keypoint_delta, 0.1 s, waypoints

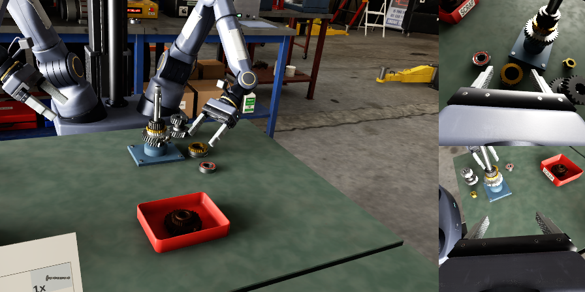R -377 395 981, 76 64 7, 10 0 -100, 105. L -2 507 1122, -54 64 -54, -71 0 70, 81. Base. Camera 1362, 4 43 90, 100 -10 0

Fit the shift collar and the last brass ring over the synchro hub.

R501500500499500500498501500 L495509497502502500503501500 B500501500
